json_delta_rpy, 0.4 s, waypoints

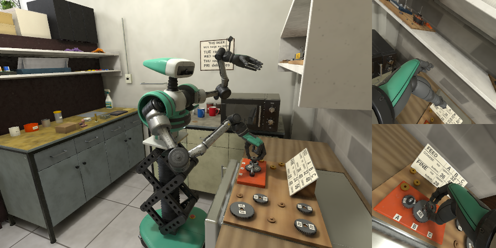R 528 -98 955, 2 0 -100, 100 7 2, 29, tips 14 21 125, 24 66 125, 6 66 126, -10 42 56, -22 42 51. L 469 210 1399, 73 -55 -41, -59 -81 4, 96, tips 15 12 123, 21 -106 124, 4 -106 125, -13 -107 122, -28 -104 102. Base. Camera 592 -1080 1409, -39 88 -28, 92 40 -3

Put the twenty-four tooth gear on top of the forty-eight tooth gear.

{"right": {"position": {"x": -0.1, "y": 0.1, "z": -6.9}, "rotation": {"roll": 0.1, "pitch": 0.3, "yaw": 1.9}, "grip": 0.15, "thumb": {"thumb_x": 1.0, "thumb_y": 15.0, "thumb_z": -3.0}, "index": {"index_x": -1.0, "index_y": -6.2, "index_z": -1.6}, "middle": {"middle_x": 0.6, "middle_y": -7.6, "middle_z": -2.3}, "ring": {"ring_x": -0.4, "ring_y": -0.4, "ring_z": 0.5}, "little": {"little_x": 0.3, "little_y": 0.1, "little_z": -0.3}}, "left": {"position": {"x": 0.2, "y": 0.3, "z": -0.2}}}
